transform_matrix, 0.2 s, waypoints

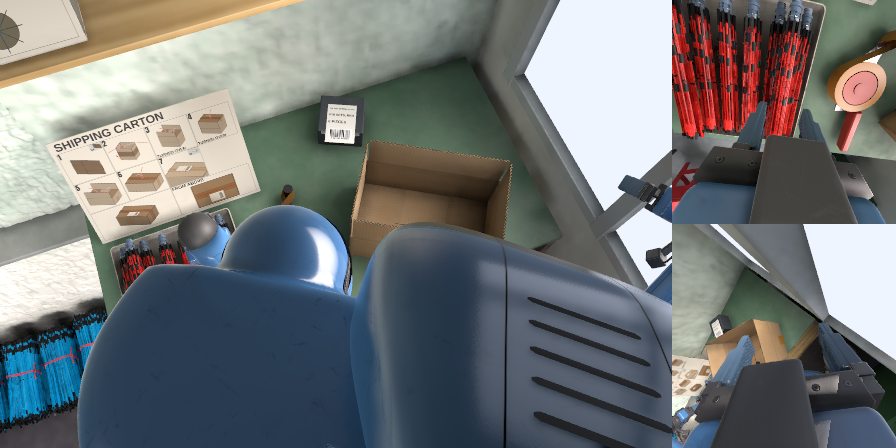R 594 -209 446, 53 34 -77, 12 -94 -33, 94. L 185 515 161, 9 9 -99, 75 -66 0, 48. Base. Camera -58 82 1416, 32 17 -93, 47 -88 0
right matrix: 0.837 0.122 0.533 0.594 -0.080 -0.937 0.340 -0.209 0.541 -0.327 -0.775 0.446; gripper: 0.094
left matrix: 0.657 0.749 0.085 0.185 0.744 -0.662 0.089 0.515 0.123 0.005 -0.992 0.161; gripper: 0.048
base: 0.000 0.000 0.000

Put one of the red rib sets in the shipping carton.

right matrix: 0.837 0.122 0.533 0.594 -0.080 -0.937 0.340 -0.209 0.541 -0.327 -0.775 0.447
left matrix: 0.663 0.744 0.086 0.188 0.738 -0.669 0.088 0.519 0.123 0.006 -0.992 0.132; gripper: 0.056
